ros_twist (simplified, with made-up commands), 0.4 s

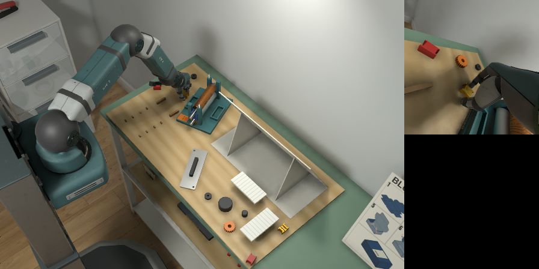R 622 296 25, 8 -11 -99, 79 61 0, 17, tips 15 24 124, 15 70 125, 7 44 66. Base. Camera -35 -896 1467, 32 53 -78, 84 -55 -2

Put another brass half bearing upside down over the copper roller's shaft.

twist: {linear: {x: -0.010, y: 0.013, z: 0.032}, angular: {x: 0.08, y: 0.07, z: -0.13}}
gripper: {position: 0.019}
thumb: {thumb_x: 0.000, thumb_y: 0.006, thumb_z: 0.000}
index: {index_x: 0.001, index_y: -0.003, index_z: 0.000}
middle: {middle_x: 0.000, middle_y: 0.000, middle_z: 0.009}
cmd_vel: {linear: {x: 0.000, y: 0.000}, angular: {z: 0.000}}
